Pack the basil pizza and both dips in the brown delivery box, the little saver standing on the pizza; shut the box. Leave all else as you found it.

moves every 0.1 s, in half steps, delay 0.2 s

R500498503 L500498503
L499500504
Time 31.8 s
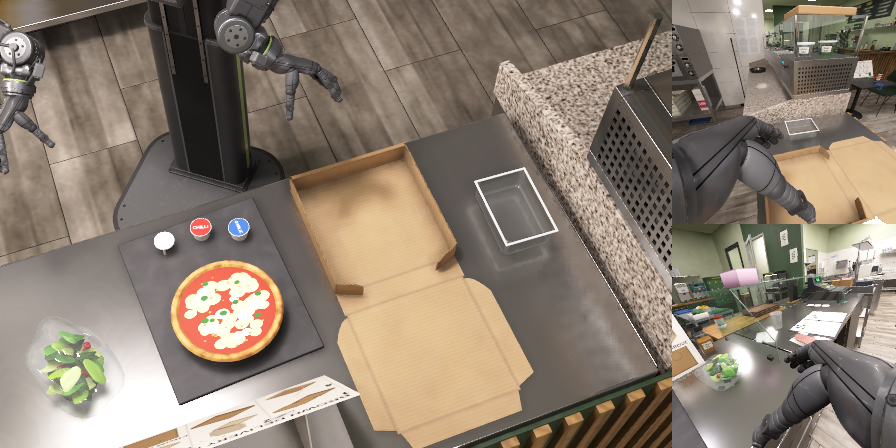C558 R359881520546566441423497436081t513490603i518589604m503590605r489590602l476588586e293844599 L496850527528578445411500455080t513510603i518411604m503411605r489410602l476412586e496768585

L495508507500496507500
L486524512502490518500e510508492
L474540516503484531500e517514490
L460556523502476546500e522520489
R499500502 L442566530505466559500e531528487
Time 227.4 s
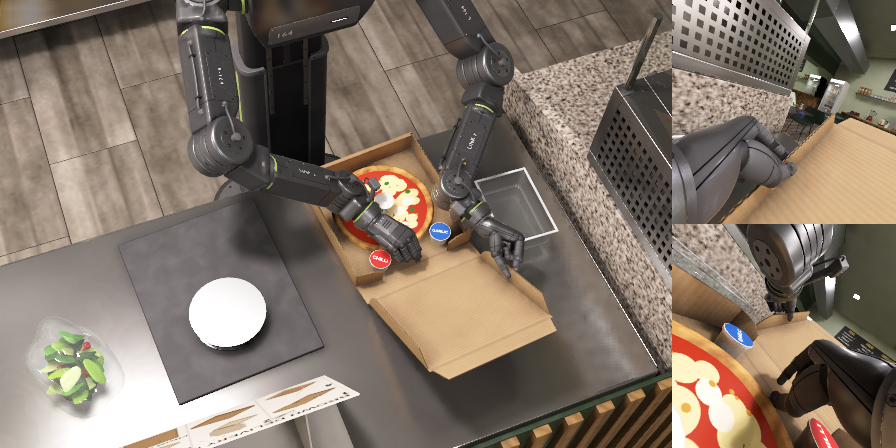C558 R547930493541586469569448450004t513528603i513551606m505537562r492533556l482532550e454858510 L592907474511541409402519496000t513467604i514455606m505463553r492465548l482466543e586886583

L456450571484488481500e464552550
Rt501473502 L456458575486486482500e457554552
L456466577486486486500e449554555
Rt502473502 L456472575485488494500e440554556
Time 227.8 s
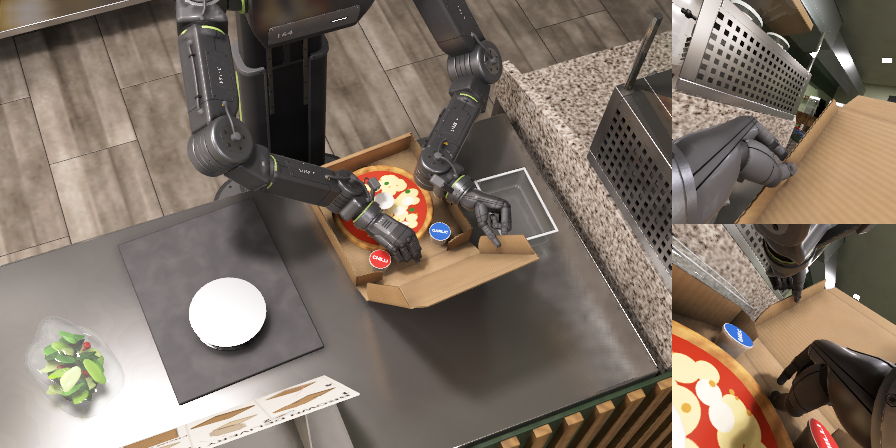C558 R547930493541586469569448450004t512528604i513551606m505537562r492533556l482532550e454858510 L586897486521530407405529488000t513467604i514455606m505462552r492465547l482465543e582895592

L457478573486488503500e431552557
L460488572488490510500e422550558
Rt502474502 L473496549492492510500t502481492i504523489r499499499e427538545
L492502510497498503500e444522517
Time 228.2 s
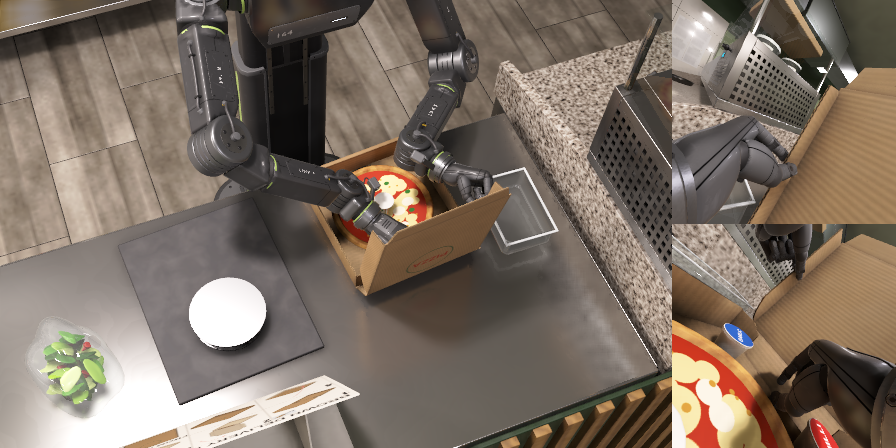C558 R547930493541586469569448450004t512528604i513551606m505537562r492533556l482532550e454858510 L580893500529522407407530478000t513468604i514456606m505462552r492465547l482465543e572904602

L510508474504502495500e462510492
L517512455507506492500e479502477
L521512450508508490500
Rt502475503 L521512450508508490500
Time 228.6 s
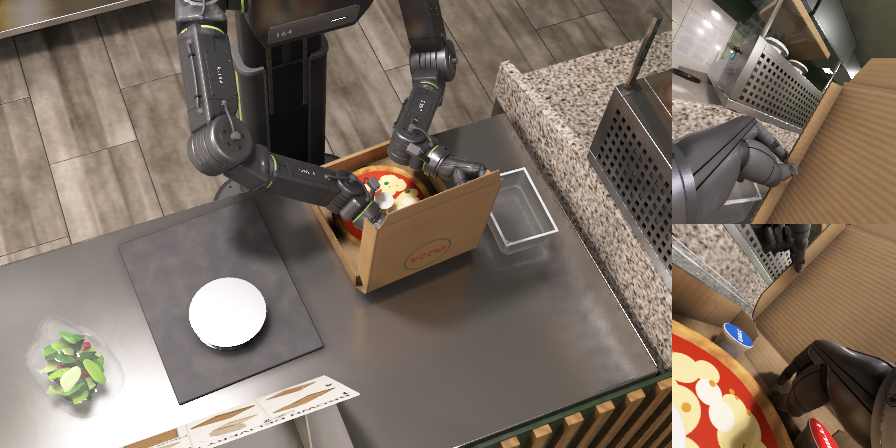C558 R547930493541585469569448450004t513528603i513551606m505537562r492533556l482532550e454858510 L579893501530521407407528477000t514468604i514457606m505462552r491464547l482465543e562909607

L518510460507506492500
L509508476
hold
hold
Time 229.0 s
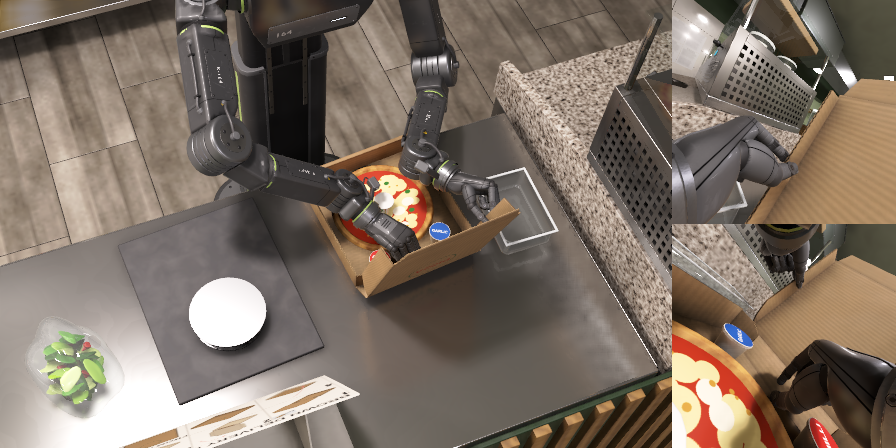C558 R547929493541586469569448450003t513529605i513551606m505537562r492533556l482532550e454858510 L583894493528523407408534481000t515468604i514457606m505462552r491464547l482465543e563908602

Rt502474501
hold
R499504502t502469500i499505500 Lt499481491i504522489
R499480502t502467500i499506500
R499446504500500500500t502466499e492458488
R494410504500502496500i500503500e485436484
